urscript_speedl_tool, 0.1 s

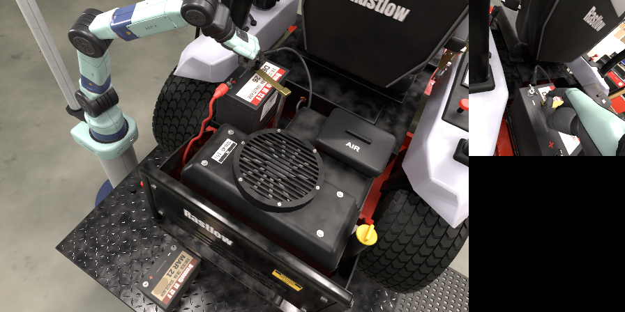R 72 604 700, 0 100 9, 99 -1 12, 0, tips 33 78 94, 29 110 122, 5 40 64, -9 38 58, -22 37 54. Camera 1929, 7 83 55, 100 -9 0

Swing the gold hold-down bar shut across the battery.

speedl(in_tool([-0.021, -0.036, -0.004, 0.00, 0.00, 0.00]), a=5)
rq_move(255)
set_thumb([0.000, 0.000, 0.000])
set_index([0.000, 0.017, -0.003])
set_middle([0.000, 0.000, 0.000])
set_ring([0.000, 0.000, 0.000])
set_little([0.000, 0.000, 0.000])
